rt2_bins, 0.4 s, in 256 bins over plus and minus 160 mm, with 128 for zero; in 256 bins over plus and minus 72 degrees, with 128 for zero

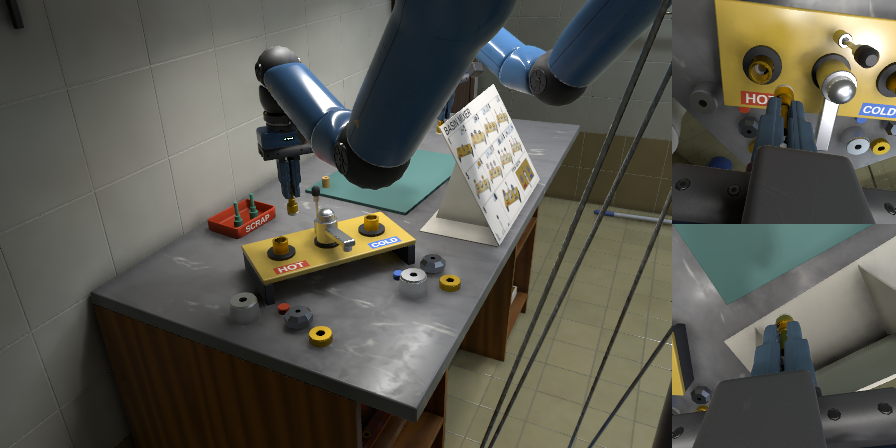R 637 -357 226, 15 -1 -99, 0 -100 1, 7. L 597 106 187, 0 0 -100, -34 -94 0, 7. Base. Camera -222 632 601, 71 -54 -45, -63 -78 -5

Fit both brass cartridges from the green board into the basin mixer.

0 109 199 119 128 128 128 255 133 148 101 128 128 132 255 128 128 128
